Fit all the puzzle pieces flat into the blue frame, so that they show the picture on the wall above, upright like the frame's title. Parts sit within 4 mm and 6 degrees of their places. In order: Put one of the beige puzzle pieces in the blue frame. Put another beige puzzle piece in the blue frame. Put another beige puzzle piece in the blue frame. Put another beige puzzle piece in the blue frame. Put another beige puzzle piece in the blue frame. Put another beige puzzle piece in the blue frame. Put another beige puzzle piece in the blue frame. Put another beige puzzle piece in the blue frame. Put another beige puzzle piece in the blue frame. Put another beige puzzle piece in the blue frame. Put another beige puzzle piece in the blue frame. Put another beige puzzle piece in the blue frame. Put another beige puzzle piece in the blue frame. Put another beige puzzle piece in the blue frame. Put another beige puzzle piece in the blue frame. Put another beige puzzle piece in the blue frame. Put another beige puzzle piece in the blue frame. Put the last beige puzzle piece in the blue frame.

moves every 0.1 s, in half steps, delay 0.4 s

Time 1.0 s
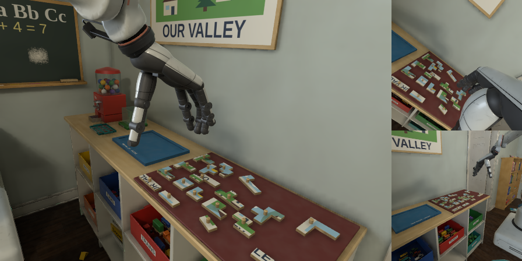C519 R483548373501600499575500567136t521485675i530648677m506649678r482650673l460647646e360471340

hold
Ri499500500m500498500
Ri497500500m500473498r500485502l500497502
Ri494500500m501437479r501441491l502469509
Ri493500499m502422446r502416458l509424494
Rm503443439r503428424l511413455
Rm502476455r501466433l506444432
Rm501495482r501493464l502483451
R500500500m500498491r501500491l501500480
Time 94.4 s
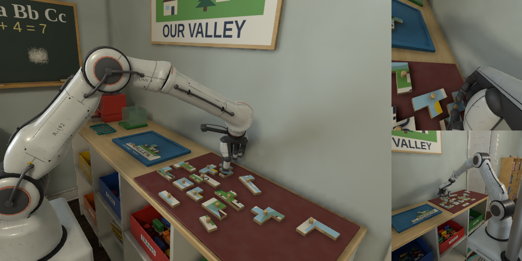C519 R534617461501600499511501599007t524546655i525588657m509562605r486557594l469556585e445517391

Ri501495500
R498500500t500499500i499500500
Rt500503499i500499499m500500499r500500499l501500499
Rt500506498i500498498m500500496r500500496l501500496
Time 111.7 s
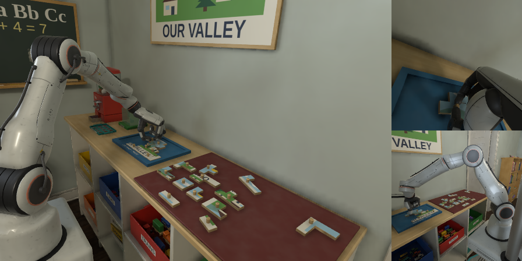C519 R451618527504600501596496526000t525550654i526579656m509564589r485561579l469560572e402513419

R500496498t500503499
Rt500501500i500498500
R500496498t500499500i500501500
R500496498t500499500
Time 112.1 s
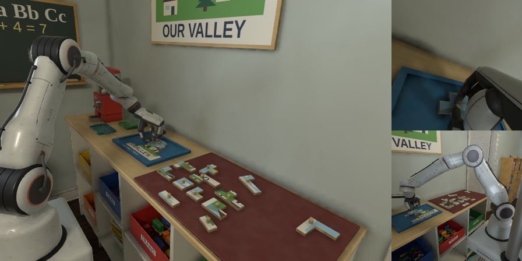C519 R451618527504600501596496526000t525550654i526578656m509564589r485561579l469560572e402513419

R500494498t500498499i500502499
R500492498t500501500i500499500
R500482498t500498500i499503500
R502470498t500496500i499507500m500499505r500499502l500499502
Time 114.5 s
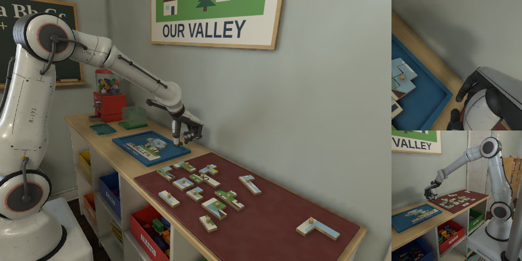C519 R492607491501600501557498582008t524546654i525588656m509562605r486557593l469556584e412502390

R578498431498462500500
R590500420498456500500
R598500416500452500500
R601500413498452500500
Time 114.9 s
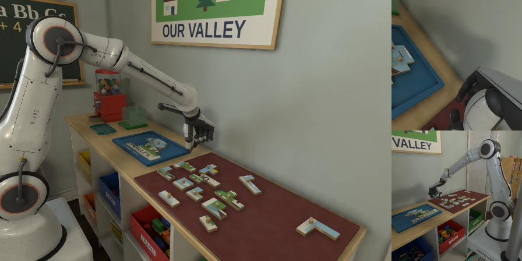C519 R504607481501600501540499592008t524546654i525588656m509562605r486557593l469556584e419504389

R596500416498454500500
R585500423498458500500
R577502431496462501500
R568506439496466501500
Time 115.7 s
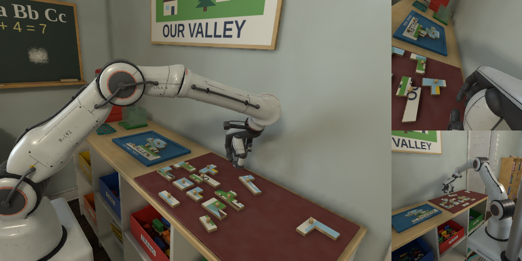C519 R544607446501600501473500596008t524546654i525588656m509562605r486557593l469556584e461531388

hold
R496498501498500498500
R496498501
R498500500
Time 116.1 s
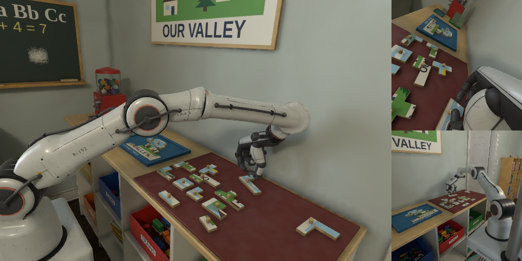C519 R553612438500600500459500591008t524546654i525588656m509562605r486557593l469556584e471545387

R498512498
R496524499500498500500
R496526501
R498520500t500502500i500498500
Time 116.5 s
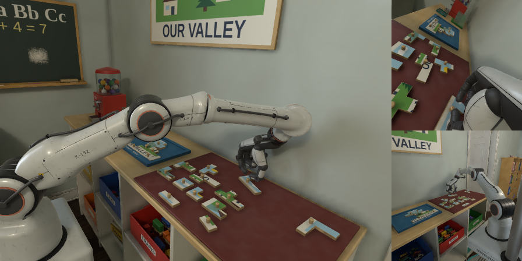C519 R553612438501600499458501591008t524546654i525588656m509562605r486557593l469556584e471545388

R498512500t500505500i500495500
R498504498
R498500498i500495500
Rt500502500i501495500
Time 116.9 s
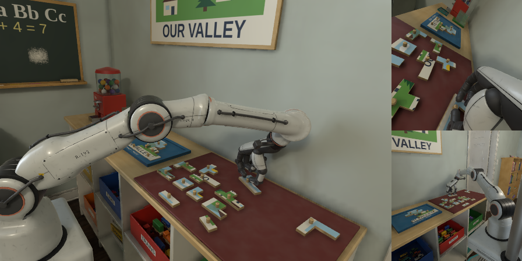C519 R553616438501600499457501590008t524546654i525588656m509562605r486557593l469556584e471546388

Rt500497500
Ri501495500
Rt500501500i500499500
Rt500505499i500498499m500500497r500500498l501500498
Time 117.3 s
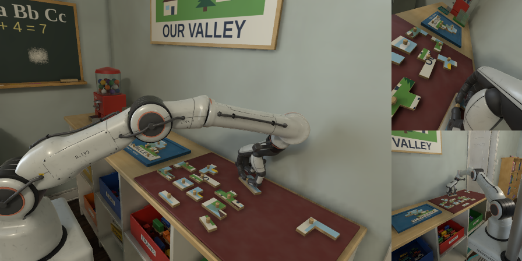C519 R553618438501600499457501590001t524550654i526583656m509562605r486557593l469556584e471546388

Rt501507498i500497498m500499495r500500496l501501496
hold
Rt501506498i501495498m500500495r500500496l501501496
Rm500500495r500500496l501501497
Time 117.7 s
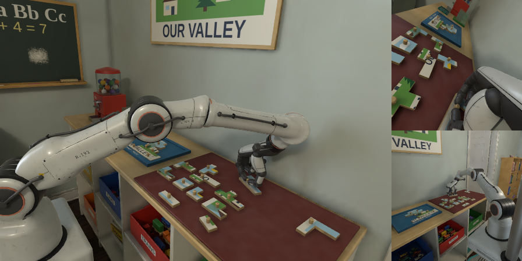C519 R553618438501600499457501590001t524548654i526579656m509562605r486557593l469556584e471546388

R496498501r500500496l500501497
Rm500500496r499501496l500500497
R496498501m500500496r499501496l500500497
Rm500500496r500501496l500501497
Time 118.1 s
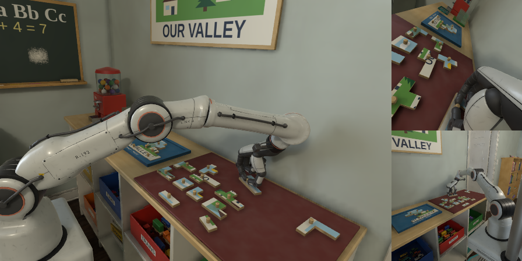C519 R553618438501600499457501590000t524551654i526579656m509561599r486557588l470557579e471546388

Rm500501496r500501497l500501497
hold
R498494500m500502498r499502498l500501498
R498488500
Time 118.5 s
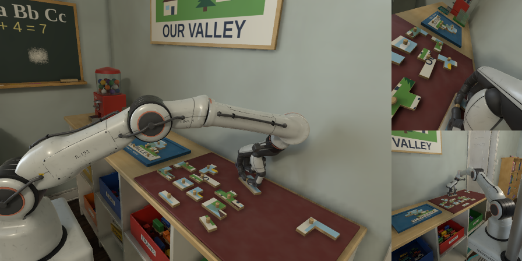C519 R553618438501600499457501591000t524551654i526579656m509561594r486557584l470558576e471545388

R498480500
R498470498m500501499r500502499
R496462501500502498500
R493460506500506500500
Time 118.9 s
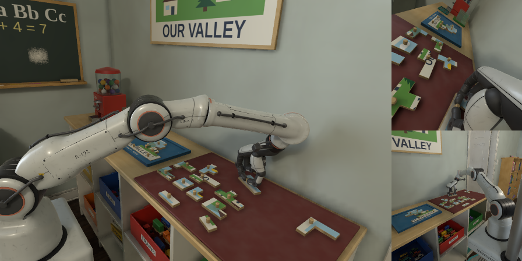C519 R553618438501600499457501590000t524551654i526579656m509563590r486559580l469559573e471545388

R485466514498512500500
R475476524498522500500
R463484535500532500500
R453492544500542500500
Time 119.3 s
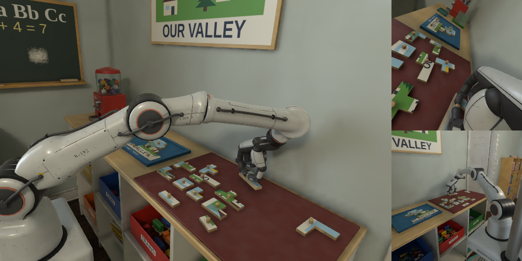C519 R552611438502600499459502591000t524551654i526579656m509564589r486561579l469560572e469542388

R446496551502548500500
R440496559502554498500
R438496561500556498500
R435496564500558498500
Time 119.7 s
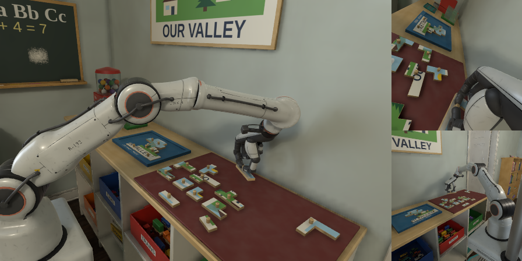C519 R548607443500600498473502596000t524551654i526579656m509564589r486561579l469560572e462532388

R440498559502556498500
R444498552502550498500
R451498546502546498500
R456500543500540498500
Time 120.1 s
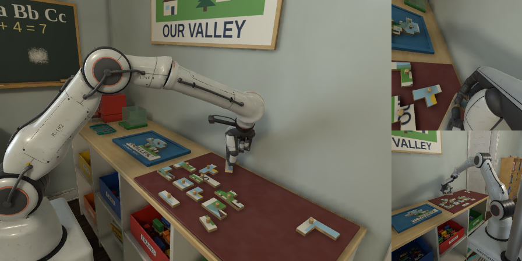C519 R534607458499600497517503598000t524551654i526579656m509564589r486561579l469560572e439513389

R460498540500536498500
R463498537500534498500
R463498535500532498500
R462498533500530498500
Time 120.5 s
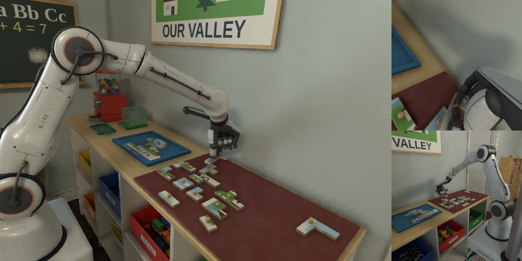C519 R523607469498600499553502585000t524551654i526579656m509564589r486561579l469560572e426507390

R464498533500532500500
R466498532500532500500
R463498537500534500500
R460498540500536500500
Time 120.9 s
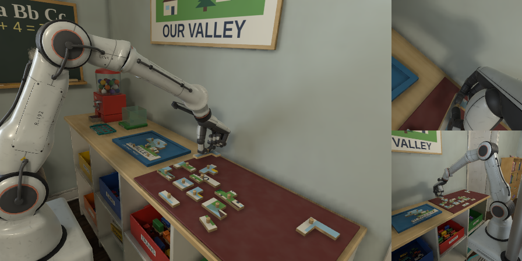C519 R515607477499600499572502569000t524551654i526579656m509564589r486561579l469560572e420505391

R460498540498538498500
R455498545498544498500
R447498553500552498500
R440498559500556500500
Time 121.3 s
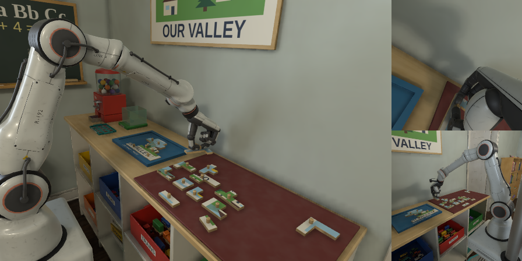C519 R507607486499600500587501549000t524551654i526579656m509564589r486561579l469560572e416505395

R438500561498558500500
R437500564498558500500
R439500563498558500500
R438500561498558502500
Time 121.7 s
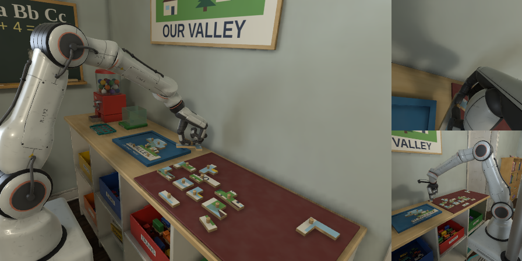C519 R498607495499600501598500521000t524551654i526579656m509564589r486561579l469560572e415507401

R438502559497556503500
R443502556498552502500
R448504551498546502500
R459512538498536502500
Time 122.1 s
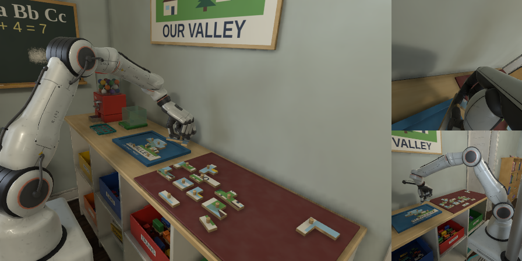C519 R484606511501600501596500472000t524551654i526579656m509564589r486561579l469560572e414519423

R471522525499526504500
R482528512501514504500
R493532504
R498528498500502502500
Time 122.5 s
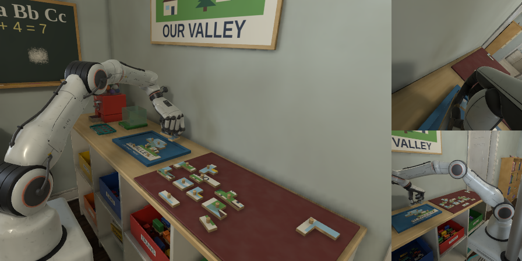C519 R473607523502600501579499439000t524551654i526579656m509564589r486561579l469560572e414537441

hold
hold
R499496496
hold
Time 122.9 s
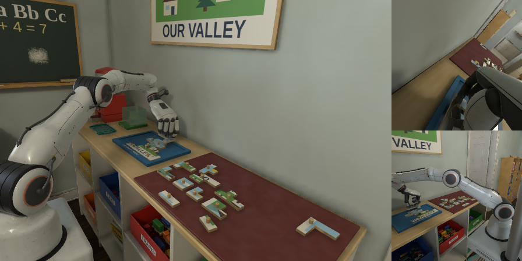C519 R469613526501600501573500432000t524551654i526579656m509564589r486561579l469560572e414543445

R500498498
R500496500499498506500
R502494500495498515500
R506494499497500521500
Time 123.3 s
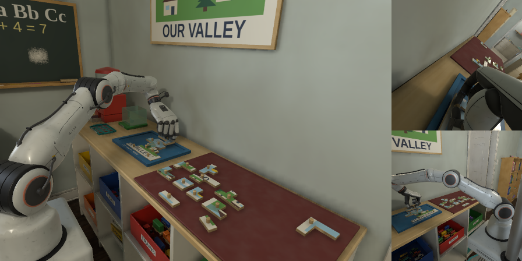C519 R469614526500600501573500431000t524551654i526579656m509564589r486561579l469560572e414543445

R506496499500500525500
R505498497501498520500
R502506498500498510500
R502508498
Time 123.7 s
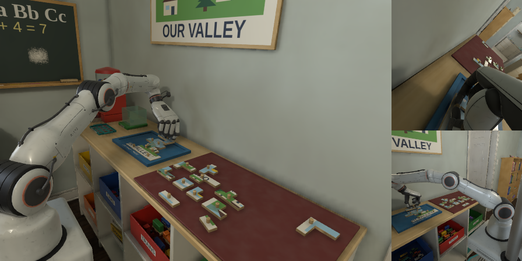C519 R469614526493600499573504432000t524551654i526579656m509564589r486561579l469560572e416546446

hold
R502498498
R500498498502500498500
R498500498500500492500
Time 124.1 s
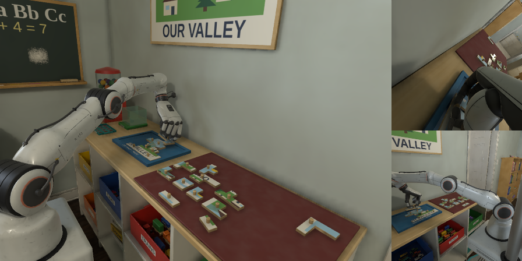C519 R469615526482598498572513432000t524551654i526579656m509564589r486561579l469560572e420553448

R495502497499502486500
R493508495499502480500
R493508495499500476500
R493506497499500480500
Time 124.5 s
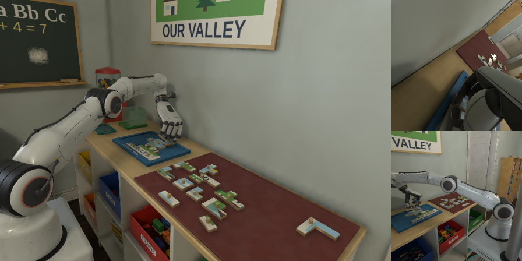C519 R470615526484599499573511432000t524551654i526579656m509564589r486561579l469560572e419552447

R498506498501500487500
R499504496
R499502496502500498500
hold
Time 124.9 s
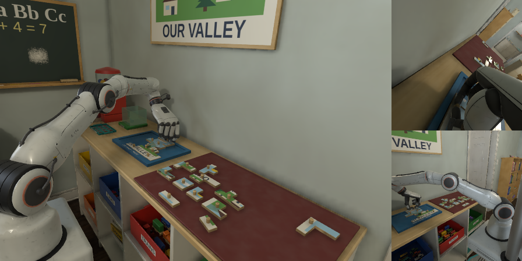C519 R469617526498600498573500432000t524551654i526579656m509564589r486561579l469560572e415548447

hold
R501498496
hold
R501498496
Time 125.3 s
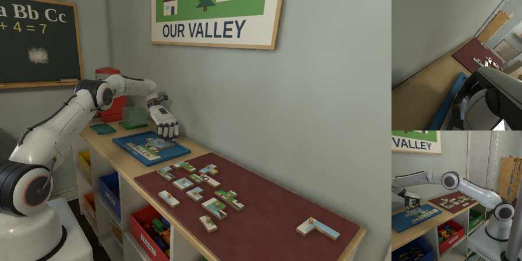C519 R469618526502600499573497432000t524551654i526579656m509564589r486561579l469560572e414545446

Rt500504498i501496498
Rt500501499i500499499
Rt500499500i500501500
Rt500499500
Rt500498500i500502500
Rt500498500i499503500
Rt500496500i499504500
Rt500497500i499504500
Rt500499500i500503500
Ri500502500
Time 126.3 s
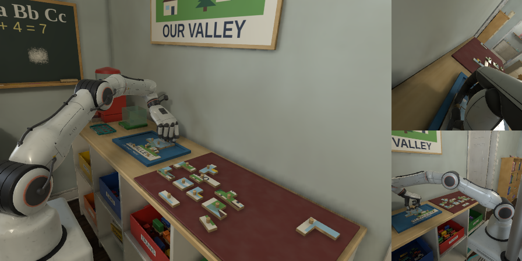C519 R469618526502600499573497432003t524548654i526581656m509564589r486561579l469560572e414545446

hold
Ri500499500
R500496498
R500494498r501500500l499500500
R499492496t501499500i500503500m500498506r501498505l500498504
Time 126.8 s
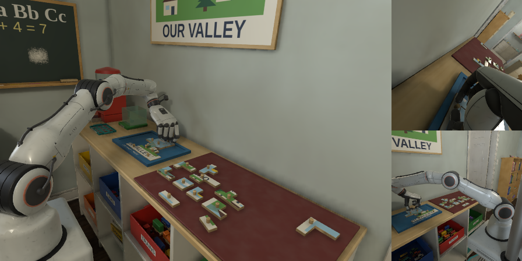C519 R469618526502600499573497432007t524546654i526585656m509564589r486561579l469560572e414545446

R499482496t500499500m500497510r500498505
R501470496i499503501m500498512r499496506l502497508
R501460494m499500509r499498507l501499505
R504458489m499501506r499500506l500500505
R508464472r500500506l500500502
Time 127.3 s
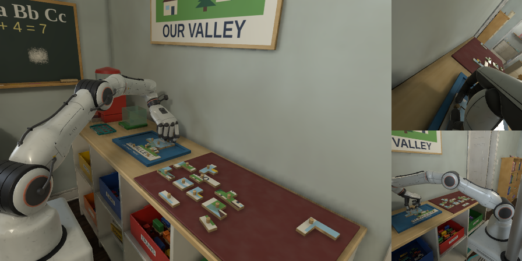C519 R469617526502600499573497432006t524546654i526585656m509564590r487560580l468559573e414545446

R511476450m500500503r500500503l500500502
R516488427m500500502r500500503l501500502
R520494409r500500502l501500502
R526496391500500502500
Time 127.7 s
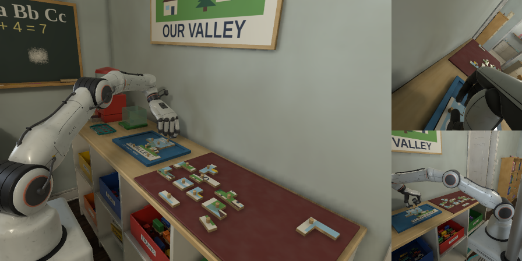C519 R470609524502600499573497432008t524545654i525588657m509562603r486558590l469557581e414540443

R528496383l501499501
R530496378
R528498383
R528498381l500500501
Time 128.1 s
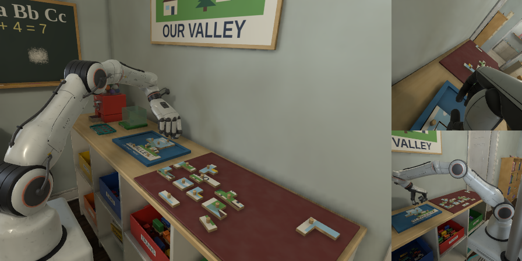C519 R474607508502600499573498432008t524545654i525588657m509561605r486557594l469557583e413522428

R528498381
R528498381498502500500
R530498378
R530496380500500500500
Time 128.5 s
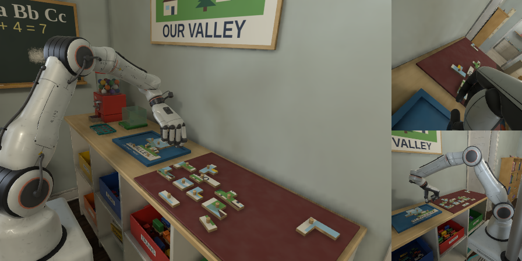C519 R480607485501600500574499432008t524545654i525588657m509561605r486557594l470556584e412512413

R530498382
R527502395
R523506411
R516516437
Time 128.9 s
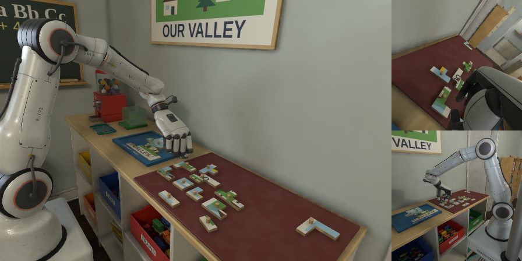C519 R486607460501600501573500432008t524545654i525588657m509561605r486557594l470556585e409503396

R511524458
R506518480
hold
hold
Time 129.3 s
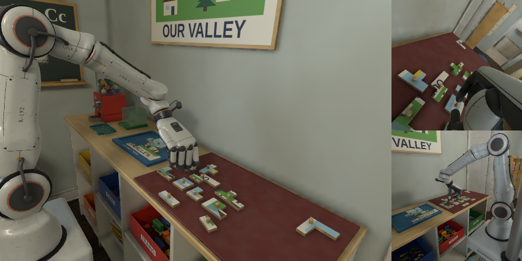C519 R492608435500600502574501432008t524545654i525588657m509561605r486557594l470556585e404499381

hold
R500500500
hold
R502500500
